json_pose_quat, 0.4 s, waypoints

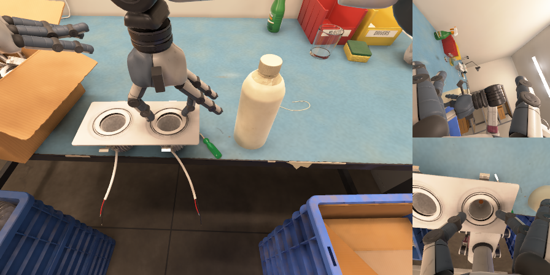R 595 91 860, 0 1 -100, 22 -98 0, 55, tips 0 -38 145, 23 102 130, 0 35 147, -23 102 130. L 664 253 1051, 57 -80 20, -34 -1 94, 126, tips 0 76 145, 23 -100 131, 0 -74 147, -23 -100 132. Camera 308 2 1157, 60 2 -80, 3 -100 0
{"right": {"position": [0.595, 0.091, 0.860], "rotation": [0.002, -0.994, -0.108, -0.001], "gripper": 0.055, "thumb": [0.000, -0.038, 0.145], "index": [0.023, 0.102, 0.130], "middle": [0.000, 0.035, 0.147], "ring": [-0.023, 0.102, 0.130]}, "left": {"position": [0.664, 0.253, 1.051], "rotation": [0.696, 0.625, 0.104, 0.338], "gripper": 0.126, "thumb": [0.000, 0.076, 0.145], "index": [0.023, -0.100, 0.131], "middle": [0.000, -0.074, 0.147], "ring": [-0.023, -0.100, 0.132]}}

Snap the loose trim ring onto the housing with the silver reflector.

{"right": {"position": [0.595, 0.091, 0.864], "gripper": 0.041, "thumb": [0.000, -0.030, 0.144], "index": [0.023, 0.099, 0.132], "middle": [0.000, 0.025, 0.146], "ring": [-0.023, 0.100, 0.132]}, "left": {"index": [0.023, -0.104, 0.128], "ring": [-0.023, -0.104, 0.128]}}
